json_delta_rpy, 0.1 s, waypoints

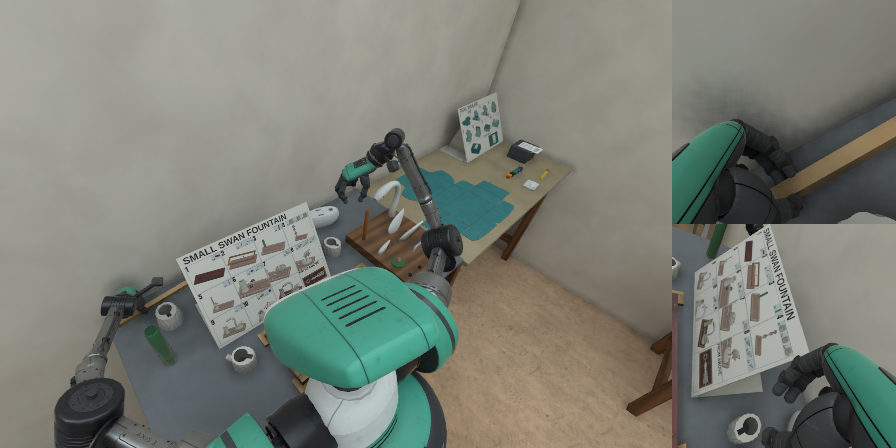R 459 -399 274, -1 0 -100, 65 76 -1, 31, tips 15 23 125, 23 69 125, 6 70 125, -10 40 66, -21 39 60. L 748 228 -24, 8 -14 -99, -100 -4 -8, 13, tips 16 -32 124, 23 -60 125, 7 -60 125, -10 -40 63, -21 -39 57. Base. Camera -71 202 889, 52 -52 -67, -68 -73 4

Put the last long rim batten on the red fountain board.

{"right": {"position": {"x": 0.5, "y": -0.3, "z": 0.2}, "rotation": {"roll": 0.1, "pitch": 0.0, "yaw": 0.1}, "thumb": {"thumb_x": 0.1, "thumb_y": 0.1, "thumb_z": 0.0}, "index": {"index_x": -0.1, "index_y": 0.2, "index_z": 0.0}, "middle": {"middle_x": 0.0, "middle_y": -0.1, "middle_z": 0.0}, "ring": {"ring_x": 0.0, "ring_y": 0.0, "ring_z": 0.1}, "little": {"little_x": 0.2, "little_y": -0.2, "little_z": -0.9}}, "left": {"position": {"x": -4.2, "y": 29.5, "z": -0.5}, "rotation": {"roll": -0.2, "pitch": 0.0, "yaw": 0.1}, "grip": 0.01, "thumb": {"thumb_x": 1.6, "thumb_y": -19.6, "thumb_z": -6.9}, "index": {"index_x": -1.2, "index_y": 8.1, "index_z": -2.8}, "middle": {"middle_x": -0.9, "middle_y": 10.4, "middle_z": -4.8}, "ring": {"ring_x": 0.0, "ring_y": 0.0, "ring_z": -3.6}, "little": {"little_x": 0.2, "little_y": -0.6, "little_z": -2.1}}, "base": {"forward": -0.2, "left": -0.2, "turn_left": 0.0}}
